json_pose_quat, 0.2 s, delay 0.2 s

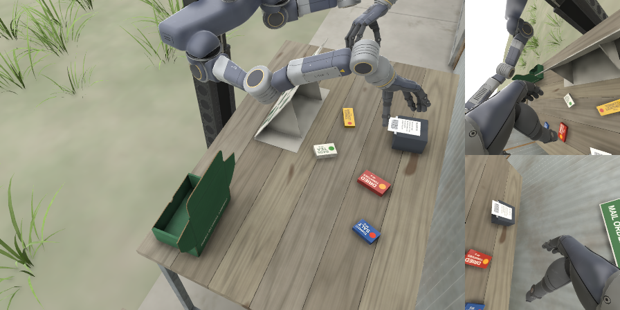R 738 -92 1183, 41 -17 -90, 37 93 -1, 96, tips 15 -11 123, 21 103 125, 4 104 125, -13 105 122, -28 103 103. L 500 161 1182, 33 -30 -90, 67 74 0, 84, tips 15 3 124, 21 -96 125, 4 -97 125, -12 -97 122, -27 -96 107. Base. Camera 888 -931 1922, -46 46 -76, 77 64 -9
{"right": {"position": [0.738, -0.092, 1.183], "rotation": [0.221, 0.183, 0.957, -0.046], "gripper": 0.096, "thumb": [0.015, -0.011, 0.123], "index": [0.021, 0.103, 0.125], "middle": [0.004, 0.104, 0.125], "ring": [-0.013, 0.105, 0.122], "little": [-0.028, 0.103, 0.103]}, "left": {"position": [0.500, 0.161, 1.182], "rotation": [0.211, 0.352, 0.908, -0.082], "gripper": 0.084, "thumb": [0.015, 0.003, 0.124], "index": [0.021, -0.096, 0.125], "middle": [0.004, -0.097, 0.125], "ring": [-0.012, -0.097, 0.122], "little": [-0.027, -0.096, 0.107]}, "base": [0.000, 0.000, 0.000]}

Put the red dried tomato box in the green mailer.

{"right": {"position": [0.738, -0.093, 1.183], "rotation": [0.221, 0.183, 0.957, -0.045], "thumb": [0.015, -0.011, 0.124], "index": [0.021, 0.104, 0.125], "middle": [0.004, 0.105, 0.126]}, "left": {"position": [0.499, 0.160, 1.182], "rotation": [0.211, 0.353, 0.908, -0.081], "thumb": [0.015, 0.002, 0.124], "little": [-0.028, -0.097, 0.106]}, "base": [0.004, 0.009, -0.003]}
